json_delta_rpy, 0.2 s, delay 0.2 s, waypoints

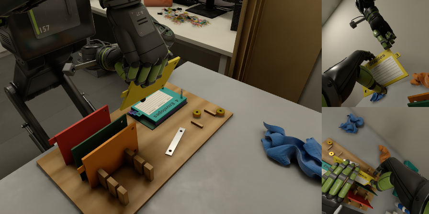R 576 -100 1061, -36 -1 -93, 93 1 -36, 8, tips 15 31 124, 15 63 125, 7 44 73, -10 40 66, -21 39 59. L 546 -35 1007, 92 -2 -40, -40 -11 -91, 96, tips 17 14 122, 22 -102 124, 4 -102 123, -13 -114 118, -28 -110 98. Base. Camera 870 -370 1314, -51 58 -64, 75 66 -1

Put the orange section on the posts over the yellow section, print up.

{"right": {"position": {"x": -25.5, "y": -73.4, "z": -51.2}, "rotation": {"roll": 0.4, "pitch": -15.0, "yaw": -0.2}, "thumb": {"thumb_x": 0.1, "thumb_y": -0.1, "thumb_z": 0.3}, "index": {"index_x": -0.3, "index_y": 0.5, "index_z": 0.2}, "middle": {"middle_x": 0.0, "middle_y": -0.5, "middle_z": 0.0}, "ring": {"ring_x": -0.1, "ring_y": -0.2, "ring_z": -0.1}, "little": {"little_x": 0.4, "little_y": 0.0, "little_z": 0.6}}, "left": {"position": {"x": -18.3, "y": 26.3, "z": -1.2}, "rotation": {"roll": 0.6, "pitch": 15.0, "yaw": -1.2}, "grip": 0.90, "thumb": {"thumb_x": 0.2, "thumb_y": -7.9, "thumb_z": 2.5}, "index": {"index_x": -0.1, "index_y": 5.5, "index_z": 1.0}, "middle": {"middle_x": 0.3, "middle_y": 4.6, "middle_z": 0.0}, "ring": {"ring_x": -0.1, "ring_y": 0.0, "ring_z": -0.3}, "little": {"little_x": 0.0, "little_y": -0.1, "little_z": 0.2}}, "base": {"forward": -0.1, "left": -0.2, "turn_left": 0.0}}
